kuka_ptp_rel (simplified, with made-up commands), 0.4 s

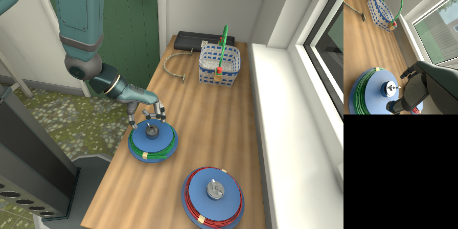R joints 11 69 129 -60 -23, 441 -72 124, 8 -25 -96, 99 12 5, 47, tips 15 5 124, 15 90 125, 7 43 74. Torso joints 880. Camera 471 -427 552, 8 66 -75, 99 -10 1

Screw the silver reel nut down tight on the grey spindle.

PTP_REL {A1 0.03, A2 -2.08, A3 1.63, A4 3.70, A5 14.15}
GRIP(48.0)
